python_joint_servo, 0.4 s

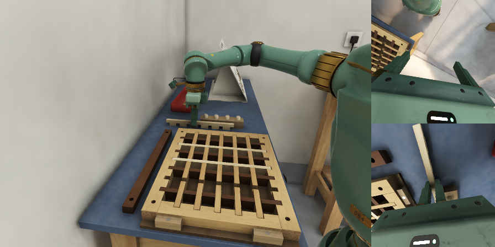R joints 118 77 -105 106 -121 105 15, 478 -431 13, 0 0 -100, -34 -94 0, 11. L joints 130 52 -72 127 -107 140 -149, 356 206 221, 0 0 -100, 0 100 0, 110. Torso joints 194. Base. Camera 644 323 361, -16 -89 -42, -98 17 0
right.servo_j([2.061, 1.351, -1.830, 1.846, -2.117, 1.835, 0.255])
right.gripper.move(0.011)
left.servo_j([2.270, 0.905, -1.250, 2.218, -1.863, 2.436, -2.607])
left.gripper.move(0.110)
torso.move(0.194)
base.move(0.000, 0.000, 0.000)

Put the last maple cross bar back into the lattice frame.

right.servo_j([2.203, 1.340, -1.877, 1.844, -2.114, 1.945, 0.205])
right.gripper.move(0.000)
left.servo_j([2.272, 0.905, -1.250, 2.217, -1.862, 2.437, -2.608])
